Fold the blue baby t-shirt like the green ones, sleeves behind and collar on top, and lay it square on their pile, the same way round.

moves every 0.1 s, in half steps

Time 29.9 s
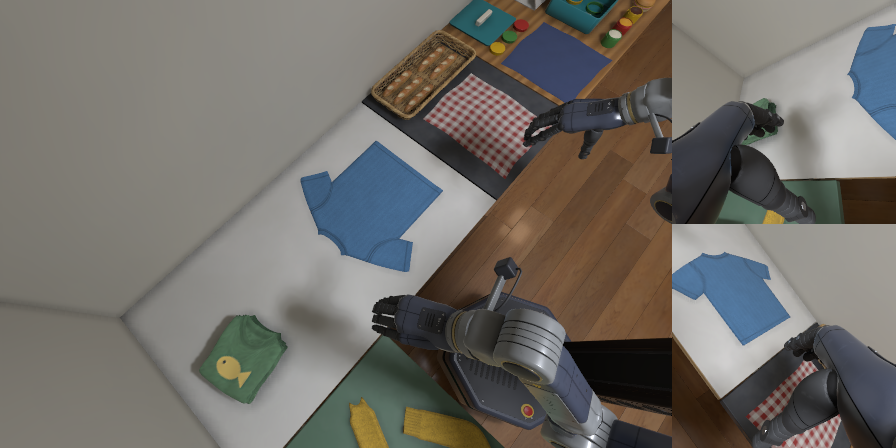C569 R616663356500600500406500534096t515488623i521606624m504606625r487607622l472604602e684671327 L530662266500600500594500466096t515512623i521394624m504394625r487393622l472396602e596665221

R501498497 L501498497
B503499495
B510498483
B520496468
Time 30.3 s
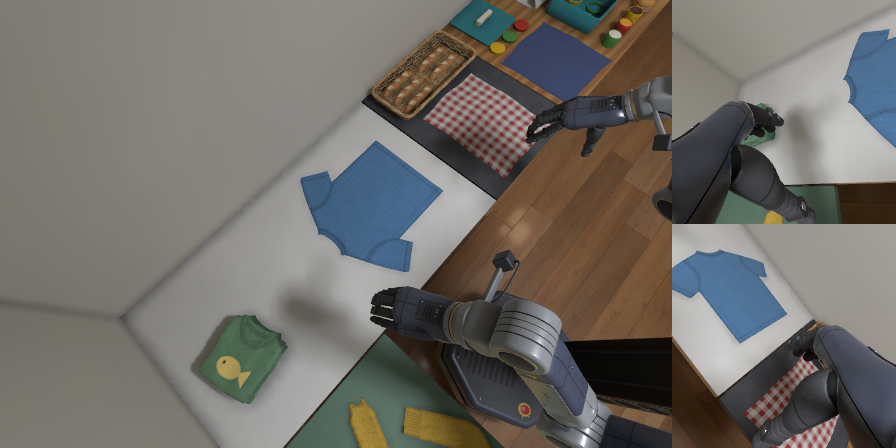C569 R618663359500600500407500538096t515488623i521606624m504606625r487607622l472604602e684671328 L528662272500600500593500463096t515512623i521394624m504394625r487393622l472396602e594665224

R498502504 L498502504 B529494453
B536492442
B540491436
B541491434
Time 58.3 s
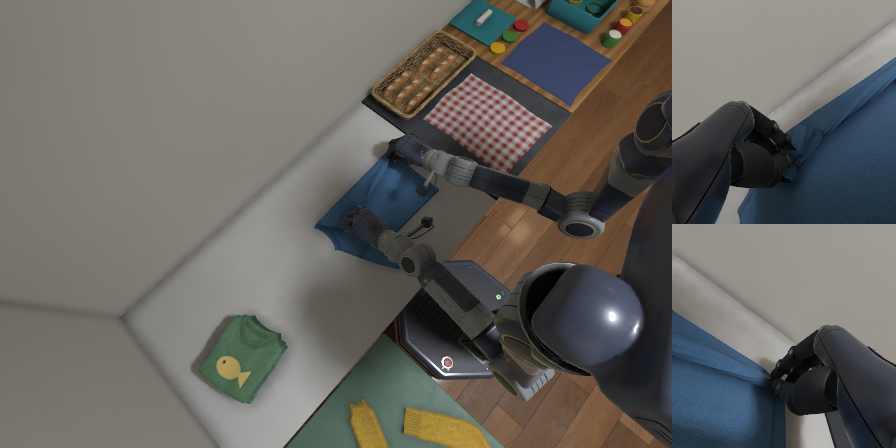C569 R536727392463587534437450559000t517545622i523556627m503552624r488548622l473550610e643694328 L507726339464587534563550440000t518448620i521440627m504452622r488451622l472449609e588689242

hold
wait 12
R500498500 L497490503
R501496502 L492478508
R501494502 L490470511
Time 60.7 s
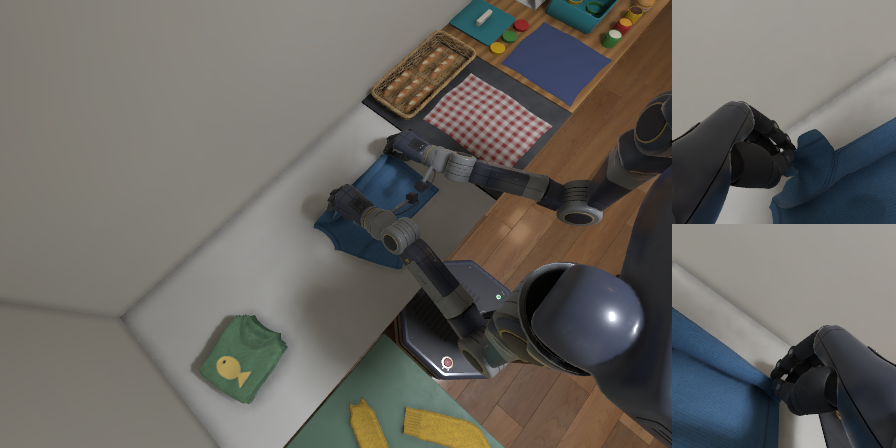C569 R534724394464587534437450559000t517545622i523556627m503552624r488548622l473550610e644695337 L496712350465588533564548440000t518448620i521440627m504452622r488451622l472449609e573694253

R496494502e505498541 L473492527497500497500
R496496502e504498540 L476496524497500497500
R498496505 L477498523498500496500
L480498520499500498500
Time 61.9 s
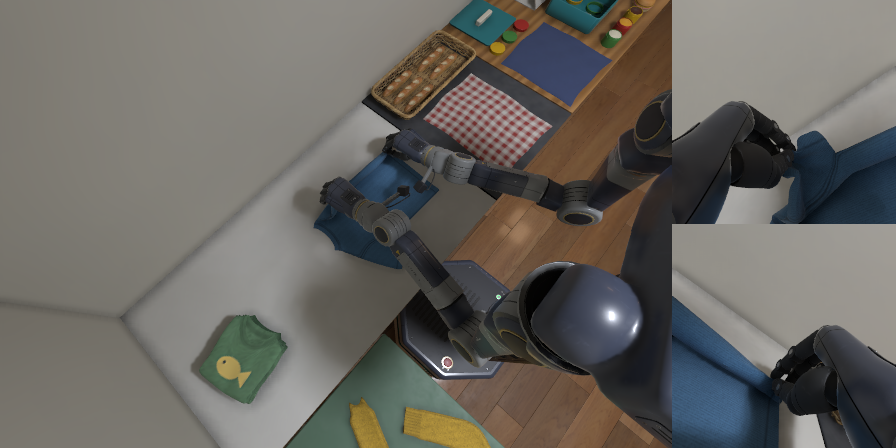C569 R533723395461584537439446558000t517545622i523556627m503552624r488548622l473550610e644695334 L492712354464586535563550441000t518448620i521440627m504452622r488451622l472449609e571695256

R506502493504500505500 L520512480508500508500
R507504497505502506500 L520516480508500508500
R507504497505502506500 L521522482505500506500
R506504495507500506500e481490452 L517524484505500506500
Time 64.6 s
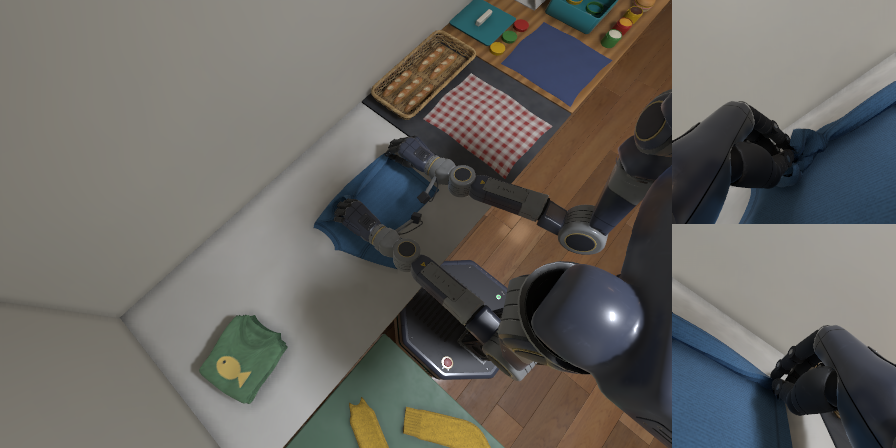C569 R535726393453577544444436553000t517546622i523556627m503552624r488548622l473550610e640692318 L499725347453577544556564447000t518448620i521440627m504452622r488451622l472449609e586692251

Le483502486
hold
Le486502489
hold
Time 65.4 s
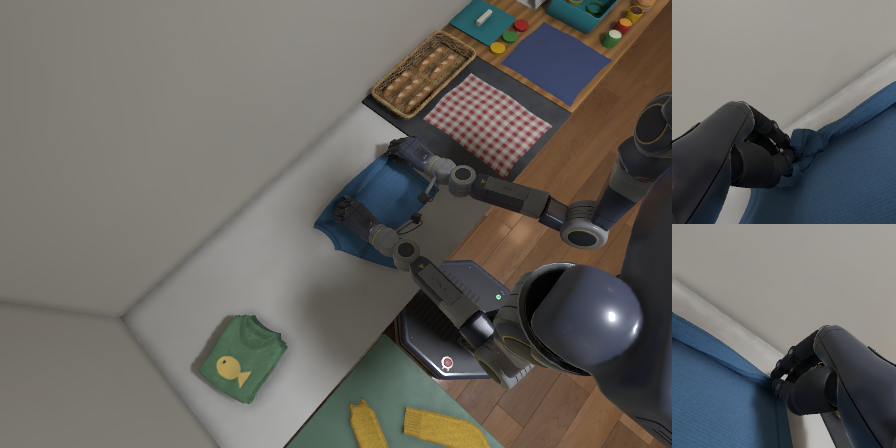C569 R535726393453577544444436553000t517546622i523556627m503552624r488548622l473550610e643693321 L499725347453577544556564448000t518448620i521440627m504452622r488451622l472449609e582692247

Re512504523
R502498499499500498500 L499492498
R501494502498500496500 L498482501499500498500
R500490504496500495500 L495472504496500495500
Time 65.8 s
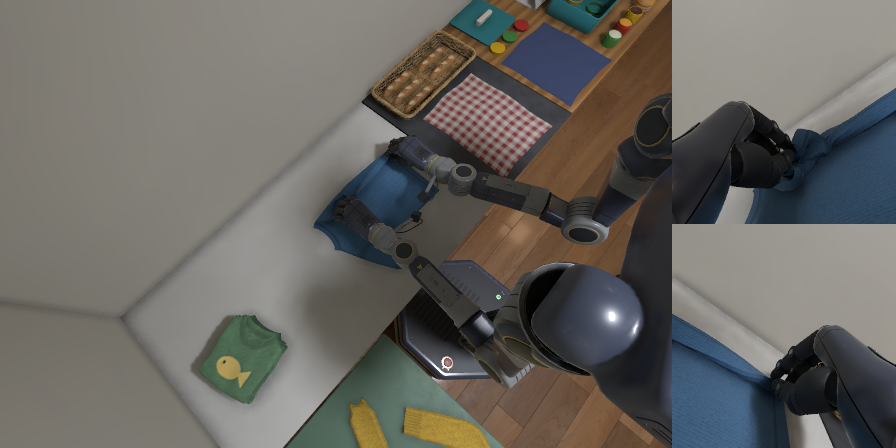C569 R535726393455578543443437553000t517546622i523556627m503552624r488548622l473550610e644694324 L499723347454578543557563447000t518448620i521440627m504452622r488451622l472449609e582692248

R500488504496500495500 L492466506496500495500
R498488505495500494500 L490464511493500494500
R496490506492500492500 L487464515492500492500
R494490507490500491500 L485468520491502491500
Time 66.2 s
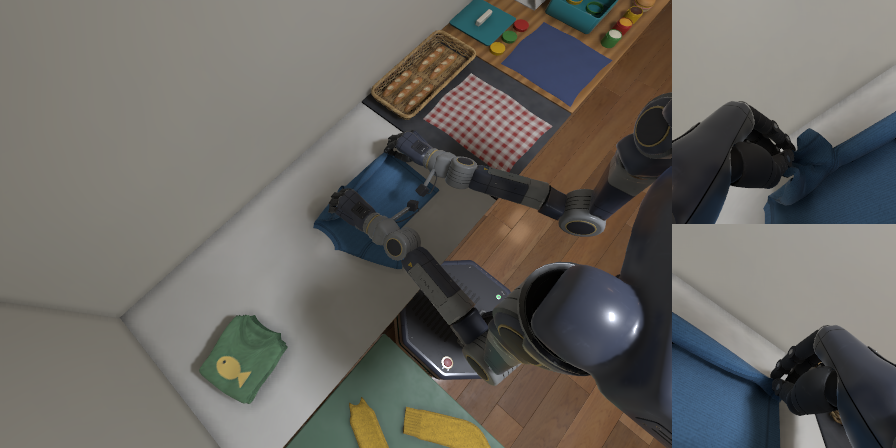C569 R534724395459582539440443557000t517545622i523556627m503552624r488548622l473550610e644694329 L496716350458582539560557444000t518448620i521440627m504452622r488451622l472449609e576693249

R492492508490500491500 L479474522491500491500
R491494510491500489500 L473476527491500491500
R490494511491500489500 L467480534489500490500
R490496511489500490500 L465484535489500490500
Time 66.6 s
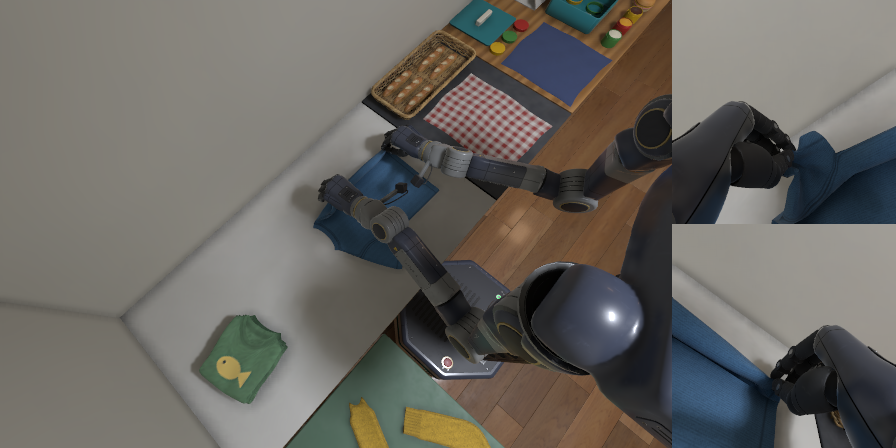C569 R532723397466588533436453561000t517546622i523556627m503552624r488548622l473550610e643694344 L489711357465588533564548440000t518448620i521440627m504452622r488451622l472449609e569695259

R490498511489500490500 L466490533491500489500
R491498509491500489500 L468498532491500489500
R492498508491500491500 L472502530490500491500
R492500508492500492500 L474506525491500491500
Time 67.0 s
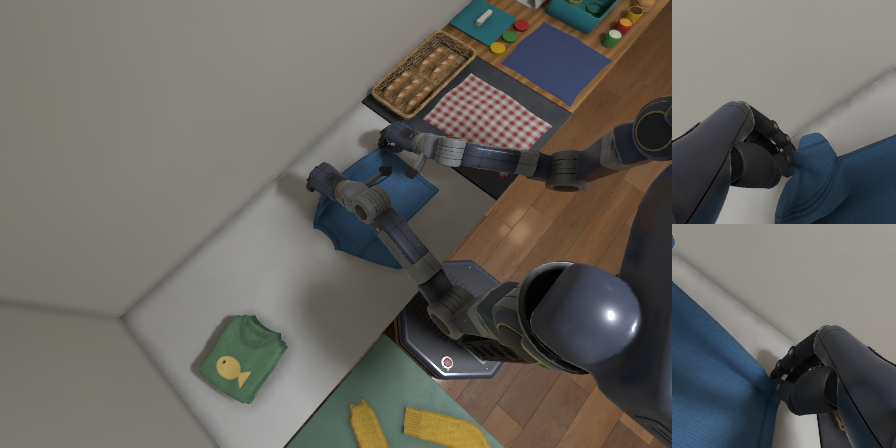C569 R530723399473593526433463564000t517546622i523556627m503552624r488548622l473550610e640692357 L482711364472593526567538436000t518448620i521440627m504452622r488451622l472449609e560694271

R492502508492500492500 L478512521492500492500
R494500505493500494500 L482512519493500494500
R495500504496500495500 L486512517496500495500
R497500503497500497500 L491508510498500496500
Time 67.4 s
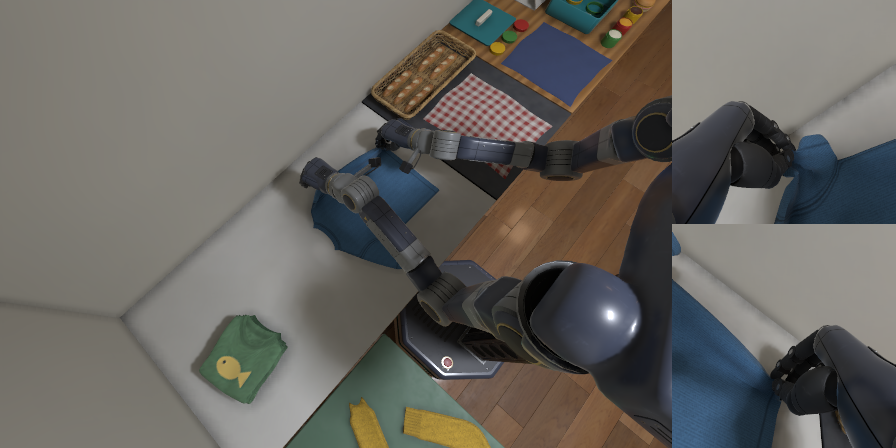C569 R528724400477595522431469565000t517546622i523556627m503552624r488548622l473550610e637690363 L478715368477595522569531435000t518448620i521440627m504452622r488451622l472449609e554692278

L496502502499500498500
hold
hold
hold
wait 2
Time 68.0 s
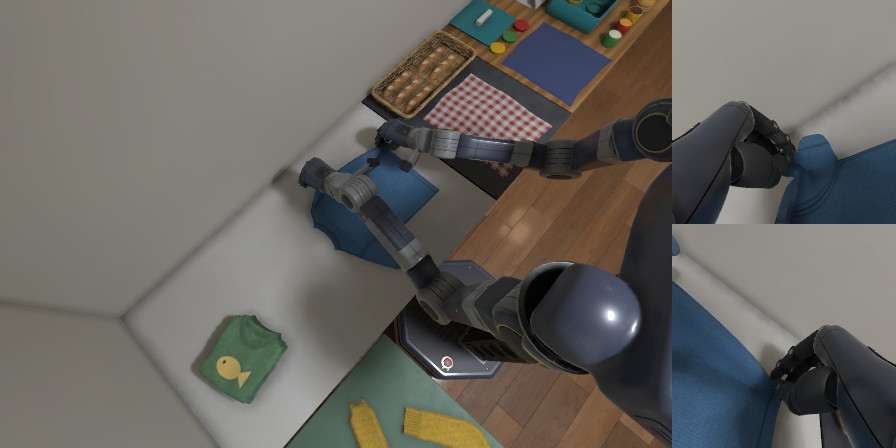C569 R528724400477595521431469565000t517546622i523556627m503552624r488548622l473550610e637690364 L478715368478595521569531435000t518448620i521440627m504452622r488451622l472449609e554691278

R503498497 L505494496
R505496496 L509490491
R506494495503500501500 L514488487501500502500
R506494495503500503500 L515486485
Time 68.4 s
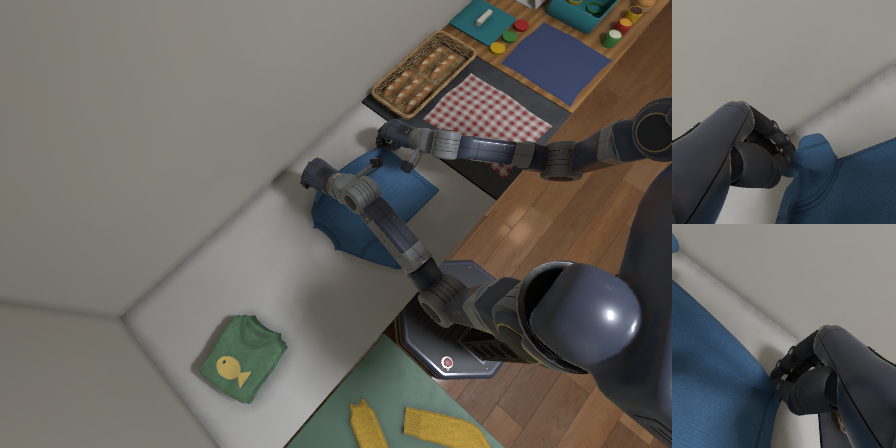C569 R529723400477595522431468565000t517546622i523556627m503552624r488548622l473550610e637690363 L480713366477595522569532435000t518448620i521440627m504452622r488451622l472449609e555692277

R506494493503500503500 L516486482503500501500
R508494492503500503500e508502494 L518486481503500503500
R509496491503500503500 L520490480503500503500
R510496493503500503500 L523492479503500503500
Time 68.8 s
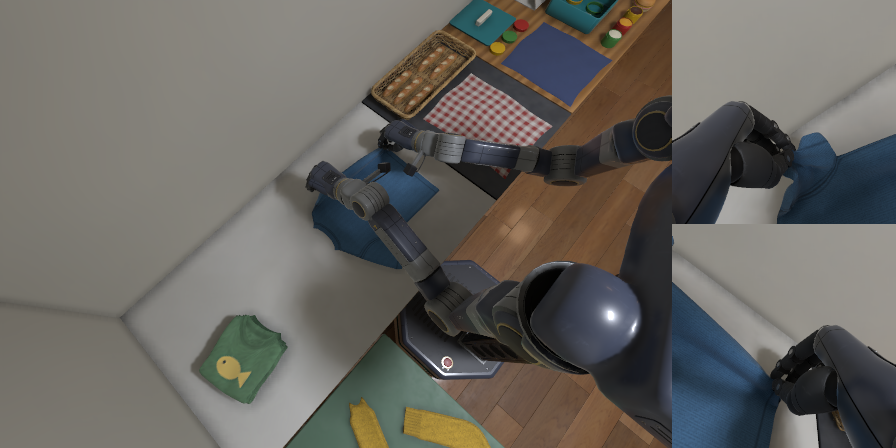C569 R530722398475594524432465564000t517546622i523556627m503552624r488548622l473550610e640691360 L484710362475594524568535436000t518448620i521440627m504452622r488451622l472449609e558693273

R509496491504500505500 L524494474504500505500
R510496489504500505500 L525496473504500505500
R510498489504500505500 L527498473504500505500
R511500491504500505500 L527500473504500505500
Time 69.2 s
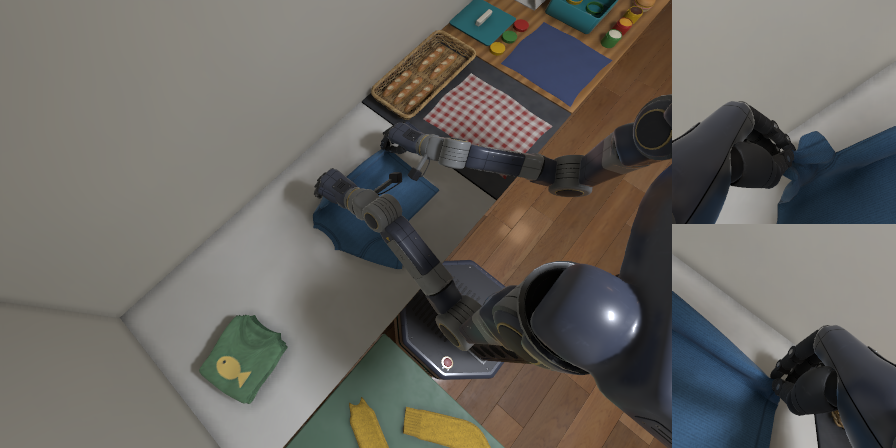C569 R532722397471592527433460563000t517546622i523556627m503552624r488548622l473550610e642693353 L489710356472592527567539437000t518448620i521440627m504452622r488451622l472449609e564695265

R511502491504500505500 L525508473504500505500
R511504491505500506500 L526514475504500505500
R511504491505500506500 L524520476504500505500
R509504491504500505500 L523522477505500506500
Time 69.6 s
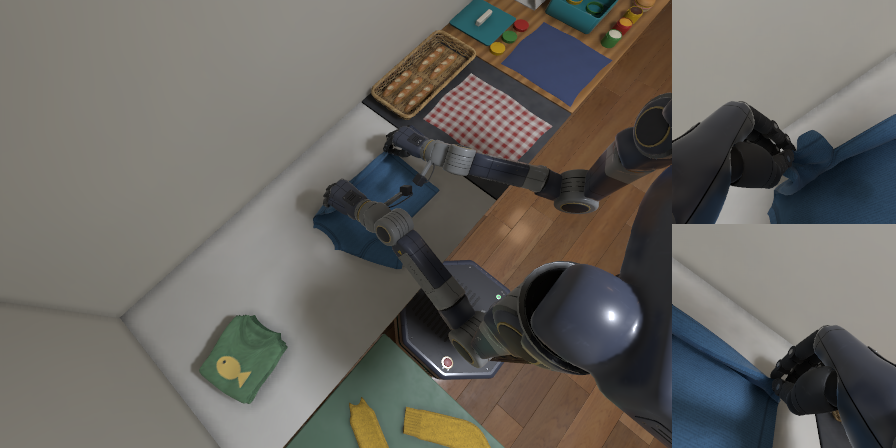C569 R534722395467589530435455561000t517546622i523556627m503552624r488548622l473550610e644694343 L495713351468590530565544438000t518448620i521440627m504452622r488451622l472449609e570695257

R508506492504500505500 L521522478505500506500
R508508492504500505500 L520524480504500505500
R508508494504500505500 L517526484503500503500
R506508495504500505500 L515526485503500503500
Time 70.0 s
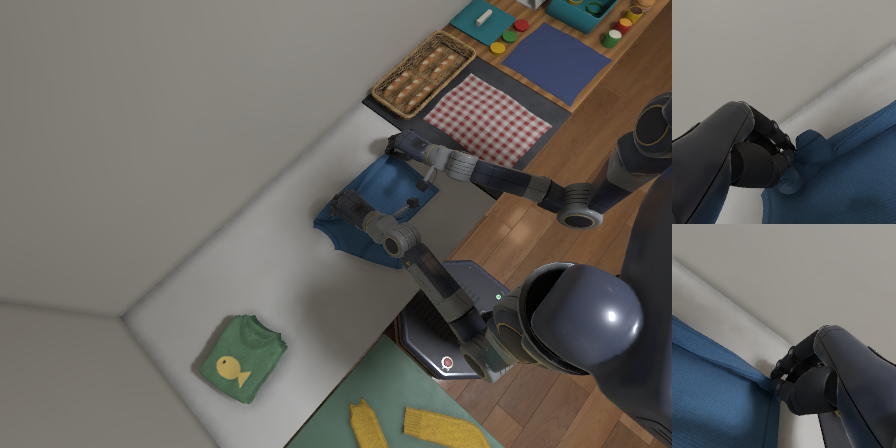C569 R535724394464587533436451560000t517546622i523556627m503552624r488548622l473550610e644695334 L498719347465588533564548440000t518448620i521440627m504452622r488451622l472449609e575694250

R506508495503500503500 L512524488504500505500
R506508493503500503500 L510522489504500505500
R505508496503500503500 L509520491503500503500
R505506498503500503500 L508520492503500503500
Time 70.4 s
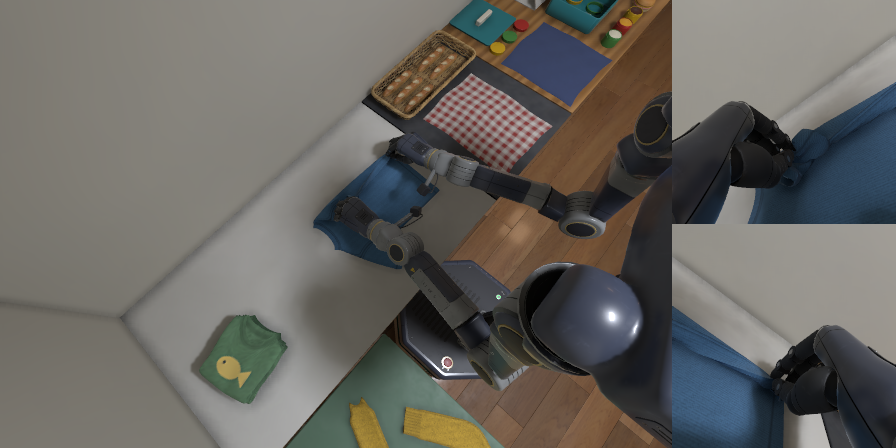C569 R536726393463586536437448558000t517546622i523556627m503552624r488548622l473550610e643694328 L500724346463586536562552441000t518448620i521440627m504452622r488451622l472449609e578693246

R504504498 L506516495
R503504497501500502500 L506512495501500502500
R501502497501500502500 L505506496
L502502499
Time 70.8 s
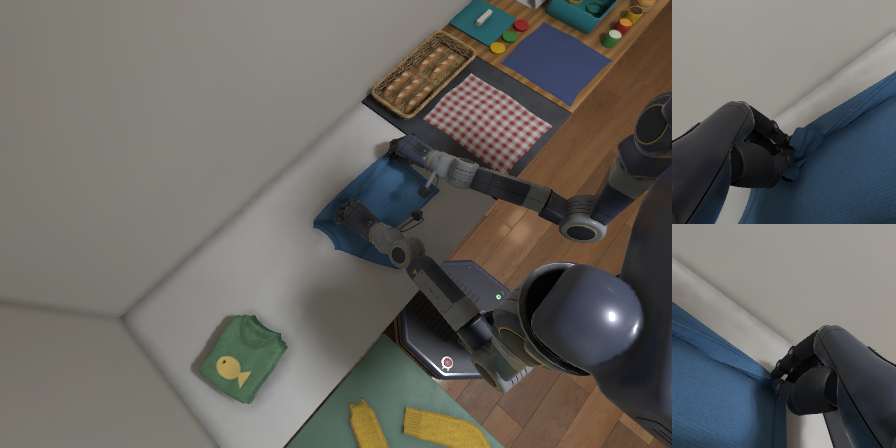C569 R536727393462585536438447558000t517546622i523556627m503552624r488548622l473550610e643694325 L501726345462585536562553442000t518448620i521440627m504452622r488451622l472449609e580692245

R502498499
hold
hold
R503498501497500497500 L499496498497500497500t502477486
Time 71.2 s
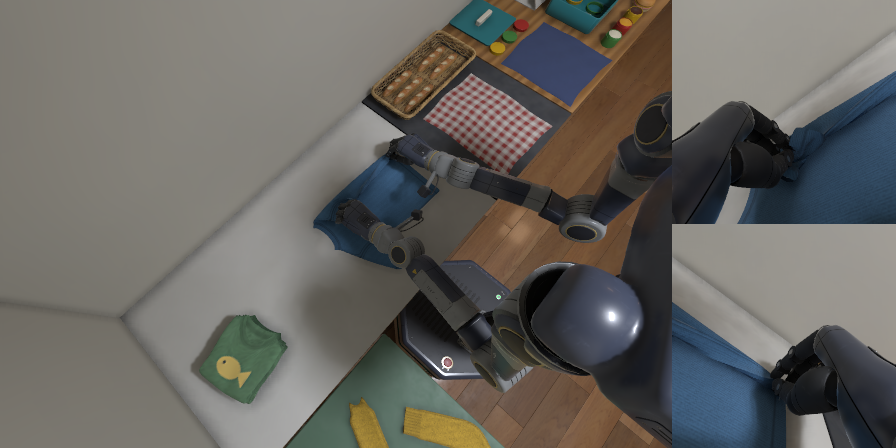C569 R536727393462585536438448558000t517546622i523556627m503552624r488548622l473550610e643694325 L501726345462585536562552441000t518448620i521440627m504452622r488451622l472449609e580692246

R503496501492500492500t502522489i497481492m501495497r500502500l499502500 L499496498492500492500t500485492i499520492m501500500r500497500l500498500
R501496502489500490500t499503498i498493496m501502499r500508500l498508500 L500494500491500489500t498503500i499509496m500493502r500492500l500494500
R500496500488500488500t498492502i498500499m501505501l500508500 L501496502488500488500t497515504i499502498m500490503r500490500l500490500
R501496497487500486500t498485502i498506498m500510501r500510500l500511500 L501496502488500488500t496523505i498497499m499484504r500487500l500488500
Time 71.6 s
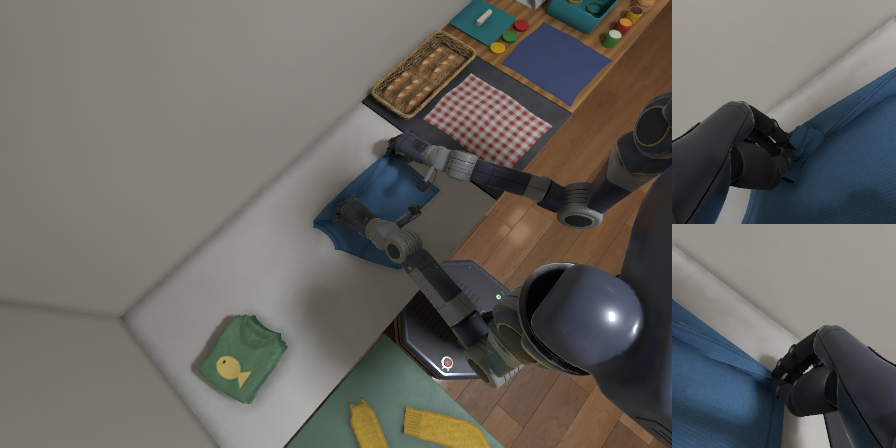C569 R537726393469591529434458562000t516542623i522557626m504556625r488555622l472557609e644695334 L501726345469591529566542438000t518452620i522439626m504448622r488443622l472442609e577693247

R501496497486500484500t498486503i498503499m500506501l500506500 L502494499487500486500t495523506i498501499m499485505r500495500l500494500
R500494500486500484500t499486501i499508499m500509500r500509500l500509500 L502494499486500484500t496522502i499494499m500485502r500492500l500493500
R500494500485500485500t500495500i500504500m500503500r500506500l501505500 L501494502486500484500t499506500i500497500m500496500r500497500l500496500
R500494500485500485500t500496500i500506501m500505500r500507500l501507500 L499494503485500487500t500505499i501493500m500495499r500493500l500492500
